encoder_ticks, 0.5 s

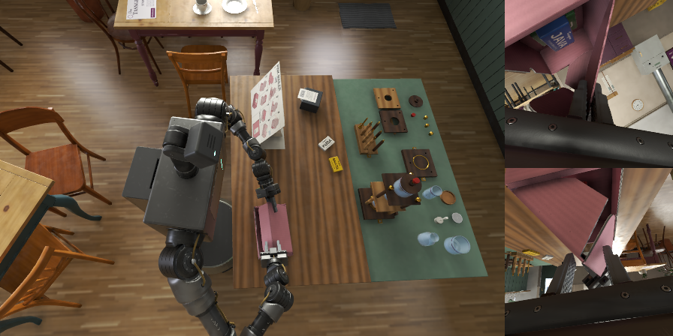R joints 46 49 -72 117 -50 -3 37, 375 -125 971, -6 71 -70, -97 -19 -11, 42. L joints 1 34 -45 115 -21 -12 -20, 370 39 944, 41 -85 -34, 75 10 66, 8. Torso joints 894. Base. Camera 249 -296 2249, -1 38 -92, 99 12 4
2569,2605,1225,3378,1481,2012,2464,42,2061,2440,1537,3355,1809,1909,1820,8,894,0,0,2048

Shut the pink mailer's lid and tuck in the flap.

2366,2657,1230,3404,1754,1898,2099,30,1971,2405,1511,3280,1950,2031,1475,0,894,0,0,2048
